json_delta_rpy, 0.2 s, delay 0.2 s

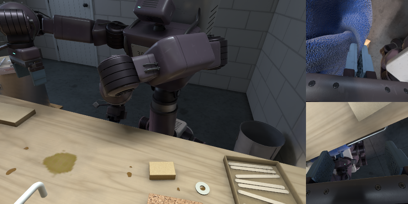R 570 -243 1103, 0 0 -100, 0 -100 0, 94. L 363 -84 818, 49 13 -86, -83 -24 -50, 5. Camera 846 412 1376, -74 -44 -51, -54 84 6

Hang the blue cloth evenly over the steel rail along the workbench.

{"left": {"position": {"x": 0.3, "y": -0.3, "z": -3.3}, "rotation": {"roll": 0.5, "pitch": -1.4, "yaw": 0.0}, "grip": 0.00}}
